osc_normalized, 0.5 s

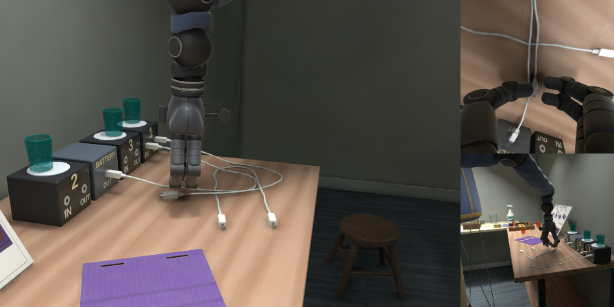R 657 204 36, 5 6 -100, -83 55 -1, 14, tips 0 -18 157, 15 18 159, -15 19 159. Camera 11 694 365, 68 -66 -31, -69 -72 2

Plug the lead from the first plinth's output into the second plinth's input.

[-0.028, -0.005, -0.154, 0.001, -0.001, 0.020, 0.80, 0.000, -0.025, 0.019, 0.000, 0.010, 0.015, 0.000, 0.010, 0.015]
